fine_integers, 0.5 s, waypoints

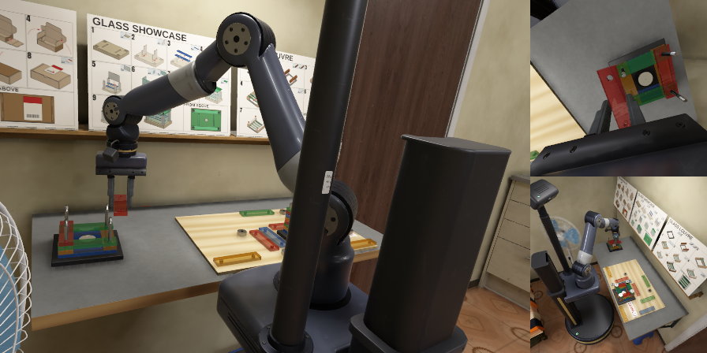R 453 310 129, 0 0 -100, 18 98 0, 29. Base. Camera -428 488 463, 80 -54 -26, -52 -84 14
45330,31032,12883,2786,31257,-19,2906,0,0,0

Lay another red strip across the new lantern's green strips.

46542,33526,12389,1239,31337,51,1905,6,-1,-4
